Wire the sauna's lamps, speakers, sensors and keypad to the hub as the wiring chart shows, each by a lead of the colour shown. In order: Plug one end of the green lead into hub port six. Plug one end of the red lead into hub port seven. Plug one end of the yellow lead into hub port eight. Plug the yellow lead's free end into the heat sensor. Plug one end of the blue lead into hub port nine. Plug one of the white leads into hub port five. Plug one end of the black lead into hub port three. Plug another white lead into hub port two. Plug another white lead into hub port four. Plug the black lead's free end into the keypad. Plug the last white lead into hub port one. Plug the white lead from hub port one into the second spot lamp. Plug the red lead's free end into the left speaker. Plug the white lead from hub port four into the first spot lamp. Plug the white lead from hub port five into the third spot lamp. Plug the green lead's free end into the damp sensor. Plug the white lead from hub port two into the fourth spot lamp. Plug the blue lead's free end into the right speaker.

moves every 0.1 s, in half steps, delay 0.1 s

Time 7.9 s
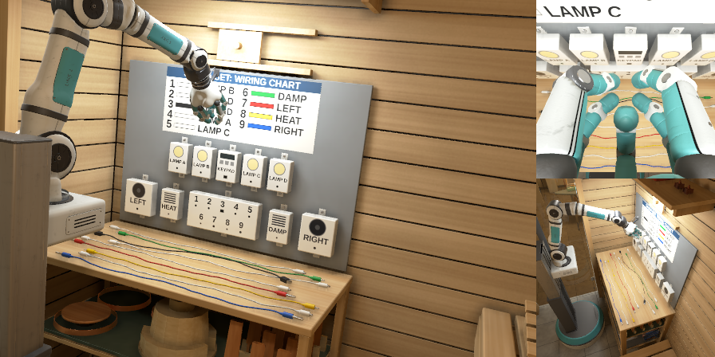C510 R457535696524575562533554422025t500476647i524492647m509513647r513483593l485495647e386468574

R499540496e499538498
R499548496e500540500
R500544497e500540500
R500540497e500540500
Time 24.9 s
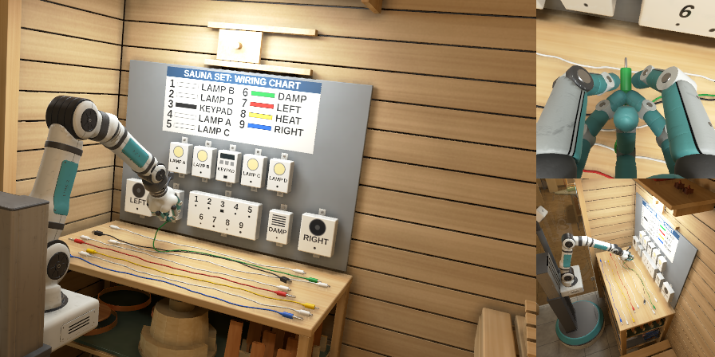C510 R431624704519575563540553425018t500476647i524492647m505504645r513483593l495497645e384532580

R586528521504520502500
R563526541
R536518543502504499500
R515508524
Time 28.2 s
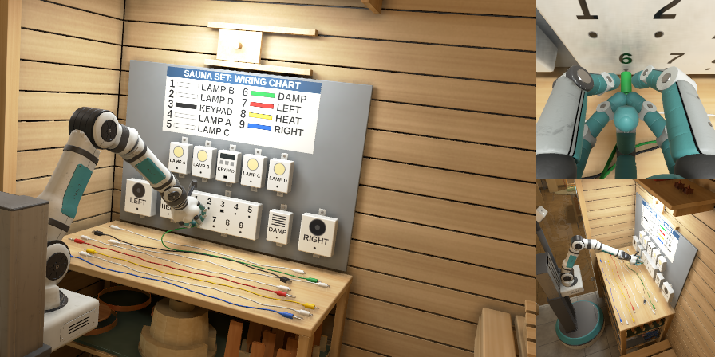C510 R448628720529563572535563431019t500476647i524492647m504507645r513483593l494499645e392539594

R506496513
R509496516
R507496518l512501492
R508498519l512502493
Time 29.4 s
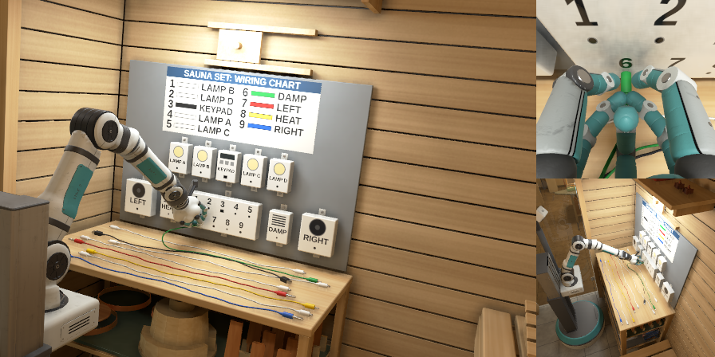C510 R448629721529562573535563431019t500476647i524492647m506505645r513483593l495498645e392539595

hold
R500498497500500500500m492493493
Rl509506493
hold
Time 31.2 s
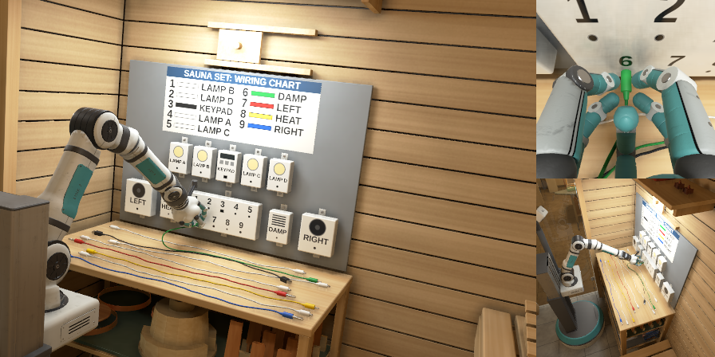C510 R448629720529563572536563431025t500476647i524492647m510513646r513483593l484495647e392539595

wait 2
R496486485
R491474468502502499500
R491460442504506499500
R496452424508512501500
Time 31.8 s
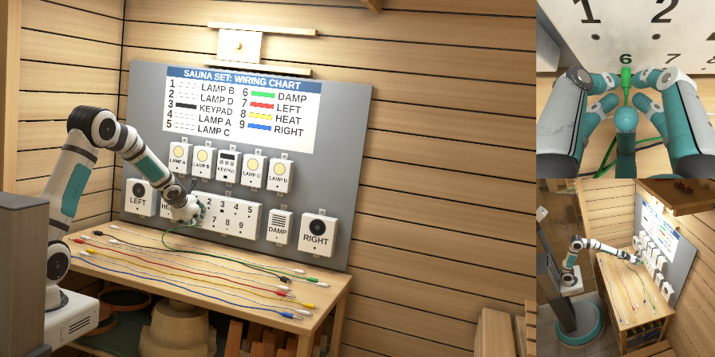C510 R447624714531561573535564432025t500476647i524492647m510513646r513483593l484495647e389535587

R514464415511520501500
R534486413510528502500
R545502417508534504500
R550508423507536502500
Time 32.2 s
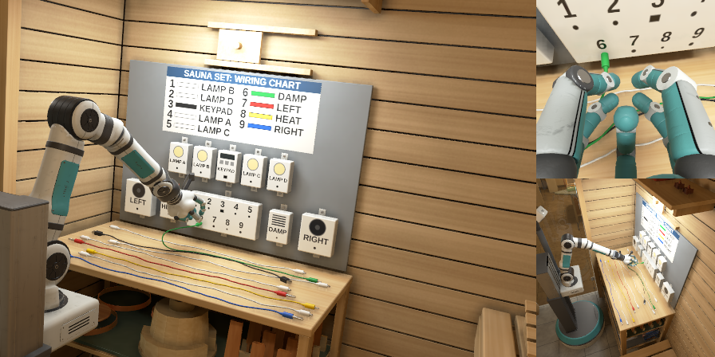C510 R451618698542556571523570432025t500476647i524492647m510513646r513483593l484495647e384531575

R550510429503536500500
R548512433503536500500
R548512436501536502500
R546512440501536502500
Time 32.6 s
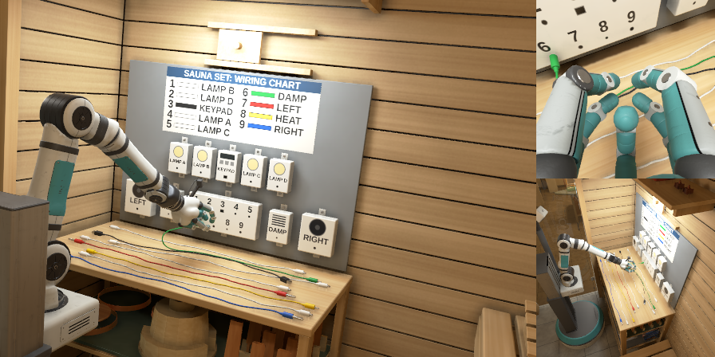C510 R462620683559554560503572431025t500476647i524492647m510513646r513483593l484495647e383530571

R546512443498536501500
R546512446497536503500
R545512448497536503500
R545512448495536504500
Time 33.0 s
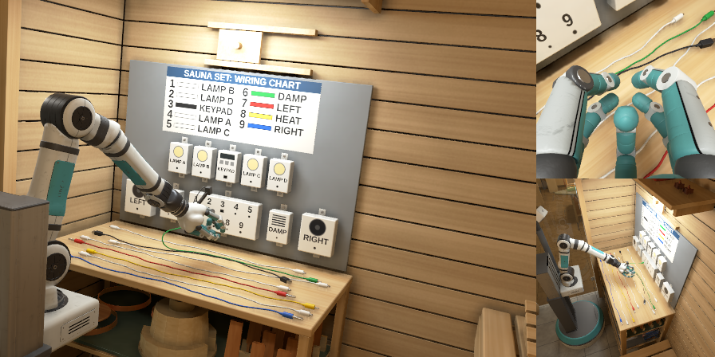C510 R474624669573556539481571432025t500476647i524492647m510513646r513483593l484495647e384531573

R544512450497534505500
R544512453497534505500
R545512454495534507500
R545512454494534508500
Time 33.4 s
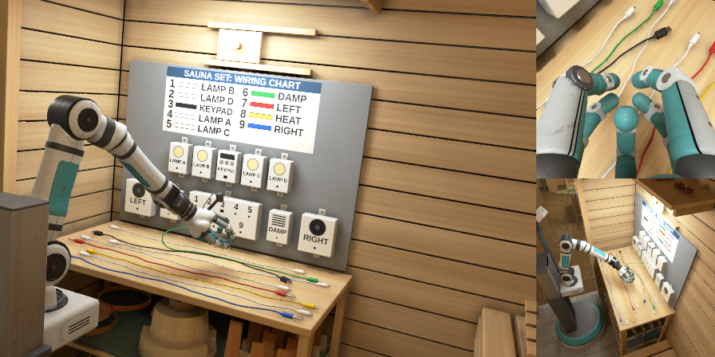C510 R483626659577560520463568437025t500476647i524492647m510513646r513483593l484495647e388532577

R545514454495534510500
R545514454495534510500
R546514453495534510500
R549514453498534510500
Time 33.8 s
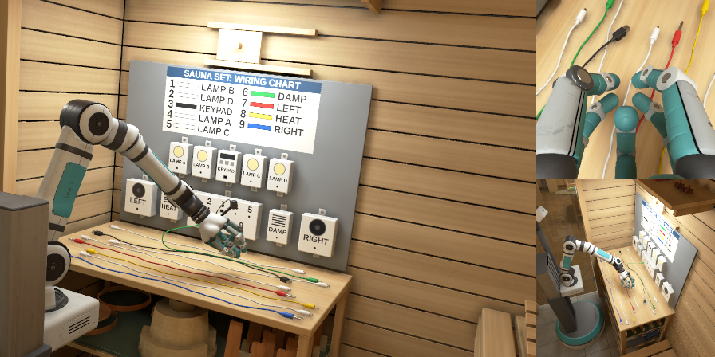C510 R493630649575566498443563447025t500476647i524492647m510513646r513483593l484495647e394535582

R551516452499532511500
R550516450499532511500
R550514450501528510500
R543514455499524508500
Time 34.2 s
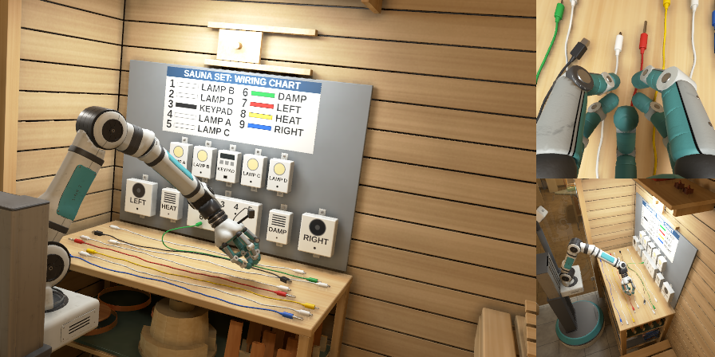C510 R505634636565573479425556464025t500476647i524492647m510513646r513483593l484495647e403538586

R525508471500514506500
R508502491
hold
hold
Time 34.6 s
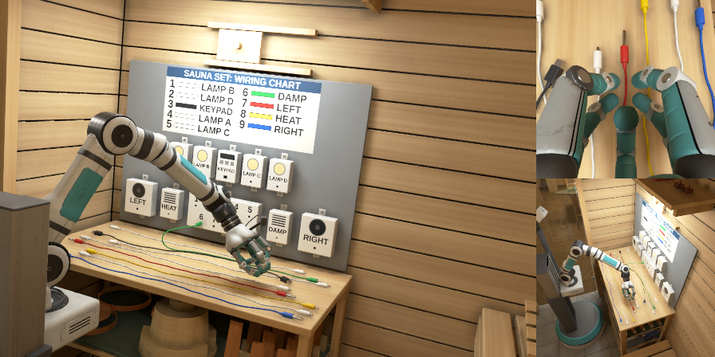C510 R509636633561575475422554469025t500476647i524492647m510513646r513483593l484495647e405540587

hold
hold
R500498500
hold
R499498498
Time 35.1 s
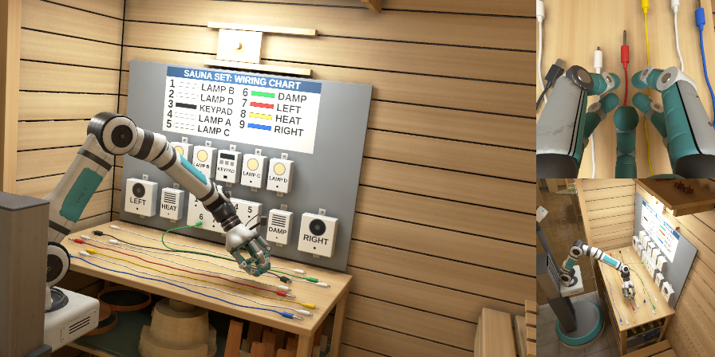C510 R509636633562575475422554469025t500476647i524492647m510513646r513483593l484495647e405540587

hold
R499498498
R503500497
R524508488
R546518480
R552526477499498498500
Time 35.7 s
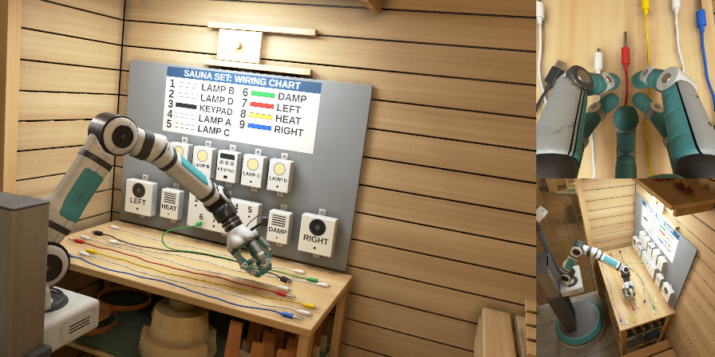C510 R512637632562575474422554469025t500476647i524492647m510513646r513483593l484495647e409541588

R546528480
R530530485502498499500
R516530491
R506522495
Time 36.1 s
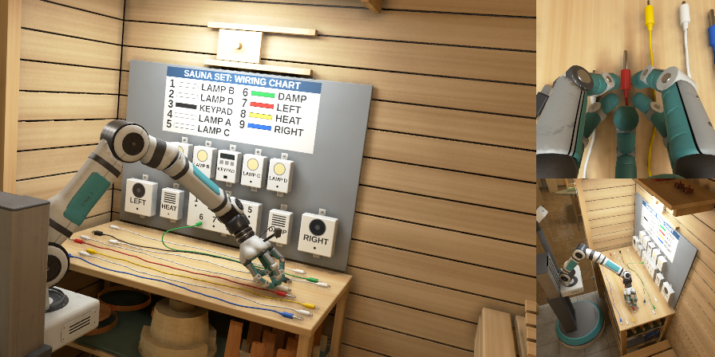C510 R521644628562574475422554468025t500476647i524492647m510513646r513483593l484495647e414545589

R502512499
R499504498
hold
R499498498
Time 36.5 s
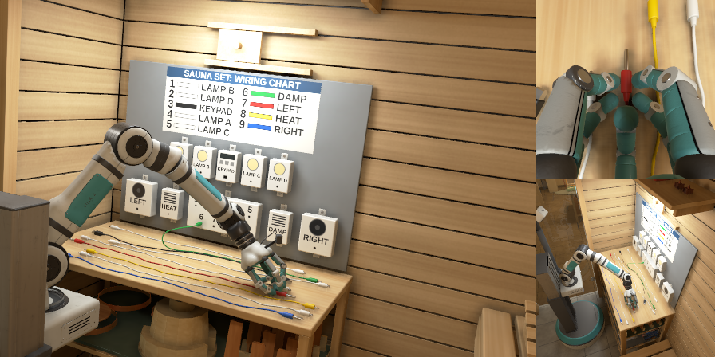C510 R522647628562574475423554468025t500476647i524492647m510513646r513483593l484495647e415546590

hold
Rm495494500l507502500
Rm495494499l508503499
Rm494492497l510503497
Rm495493496l509503496
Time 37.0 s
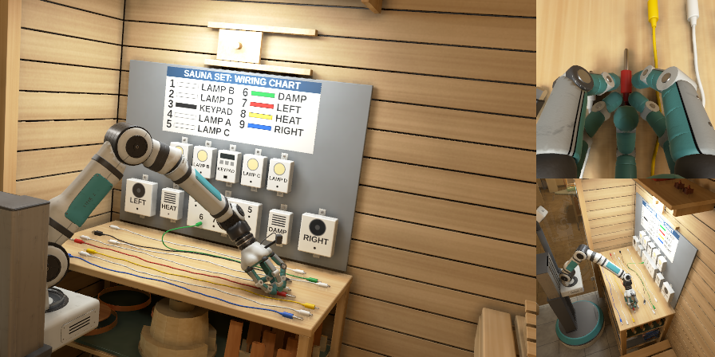C510 R522647628562574475423554468020t500476647i524492647m505506645r513483593l492497646e415546590

Rm494492495l510503495
Rm492491494l513505492
Rm491491493l513506491
Rm489491491l514507490
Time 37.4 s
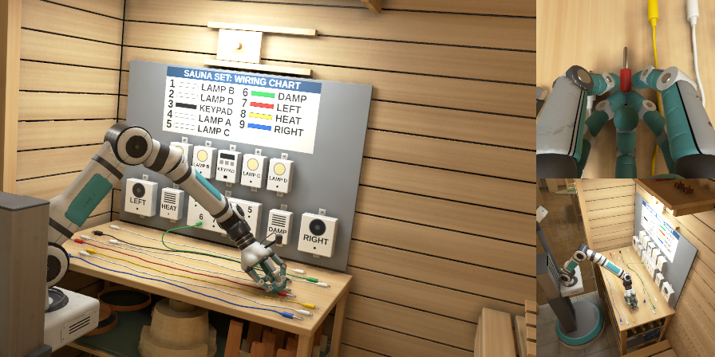C510 R522647628562574475423554468018t500476647i524492647m505504645r513483593l495497645e415546590

Rm487491490l513508490
Rm486492490l513509490
hold
hold
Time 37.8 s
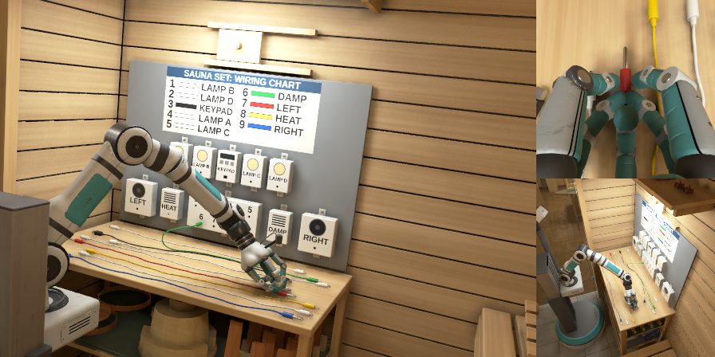C510 R522647628562574475423554468018t500476647i524492647m504505645r513483593l495497645e415546590

Rm493491492l510505492
hold
Rm492491492
hold
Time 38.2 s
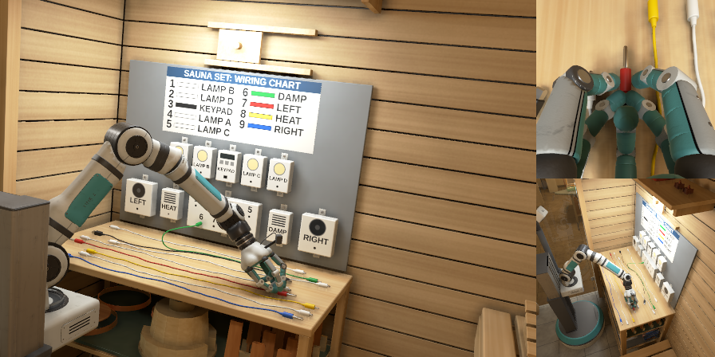C510 R522647628562574475423554468018t500476647i524492647m505504645r513483593l495496645e415546590

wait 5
R496462498503496495500
R493428501507492486500
R484422503506484482500
R480436507504474481500
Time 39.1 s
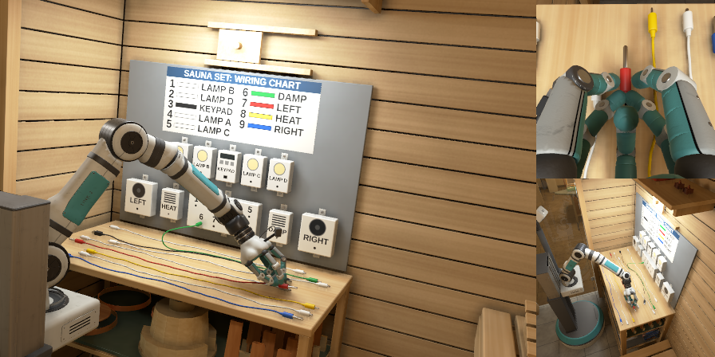C510 R521637629568570481428560466018t500476647i524492647m505504645r513483593l495496645e408540585

R475446514504470481500
R469454519504470483500
R464462523504468486500
R461468525505466488500
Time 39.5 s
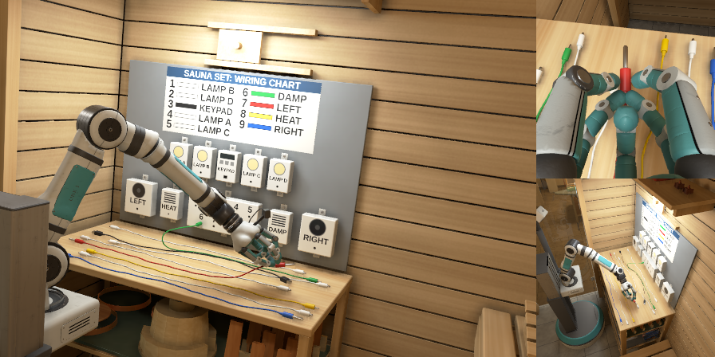C510 R515626633580561500446570454018t500476647i524492647m505504645r513483593l495496645e397534576

R459474529505466490500
R458480531502466493500
R456484532502466496500
R453486534502464499500
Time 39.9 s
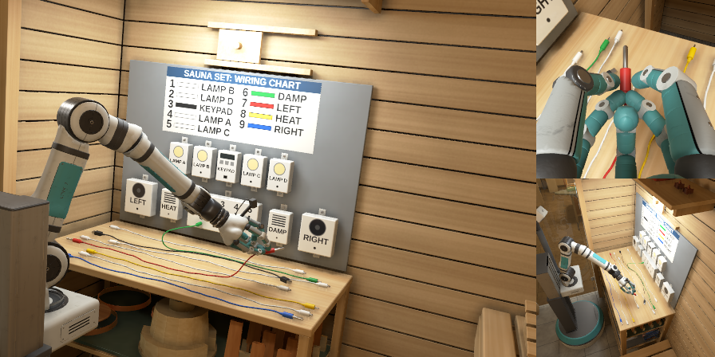C510 R505620641580555525467575443018t500476647i524492647m505504645r513483593l495496645e389531570

R453490537500464500500
R454492539498464501500
R451494541497464503500
R450494543495464504500
